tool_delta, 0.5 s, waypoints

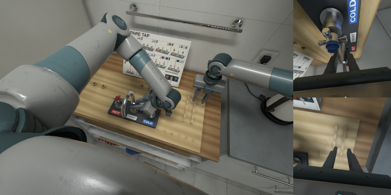R 286 624 395, 0 100 0, 95 0 -32, 37. L -71 650 379, -67 69 29, -40 0 -92, 29. Base. Head 24 56. Camera 739, 0 83 55, 100 0 0

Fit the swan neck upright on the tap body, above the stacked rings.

R500500500500500500500 L498501463500500500516 B500500500
